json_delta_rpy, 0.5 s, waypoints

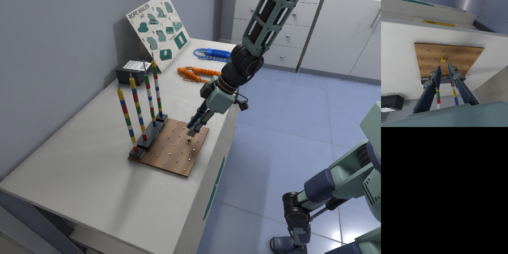R 541 -169 855, 50 8 -86, -15 99 1, 23. Camera 482 362 1379, 9 -71 -70, -99 -11 -1

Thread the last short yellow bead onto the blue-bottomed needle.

{"arm": {"position": {"x": 12.0, "y": 1.8, "z": -39.7}, "rotation": {"roll": 0.0, "pitch": 0.1, "yaw": -0.2}}}
